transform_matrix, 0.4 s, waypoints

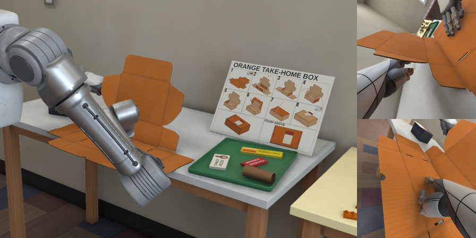R 515 -91 743, -2 -3 -100, 71 70 -4, 59, tips 29 92 98, 30 160 98, 5 174 99, -19 162 98. L 770 191 842, 44 -20 -87, -12 95 -27, 39, tips 30 -105 101, 28 -154 104, 5 -166 110, -19 -154 108. Base. Camera -625 -1091 1394, 79 53 -31, 57 -82 4
right matrix: -0.702 0.711 -0.024 0.515 0.712 0.702 -0.026 -0.091 -0.002 -0.035 -0.999 0.743; gripper: 0.059; thumb: 0.029 0.092 0.098; index: 0.030 0.160 0.098; middle: 0.005 0.174 0.099; ring: -0.019 0.162 0.098
left matrix: -0.888 -0.118 0.444 0.770 -0.225 0.954 -0.197 0.191 -0.401 -0.275 -0.874 0.842; gripper: 0.039; thumb: 0.030 -0.105 0.101; index: 0.028 -0.154 0.104; middle: 0.005 -0.166 0.110; ring: -0.019 -0.154 0.108
base: 0.000 0.000 0.000

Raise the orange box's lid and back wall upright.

right matrix: -0.697 0.712 -0.088 0.513 0.717 0.692 -0.081 -0.093 0.003 -0.120 -0.993 0.732; gripper: 0.046; thumb: 0.029 0.090 0.092; index: 0.029 0.160 0.098; middle: 0.004 0.161 0.115; ring: -0.019 0.151 0.111
left matrix: -0.925 0.002 0.380 0.685 -0.085 0.974 -0.210 0.198 -0.371 -0.226 -0.901 0.871; gripper: 0.040; index: 0.030 -0.156 0.104; middle: 0.005 -0.165 0.110; ring: -0.020 -0.157 0.104
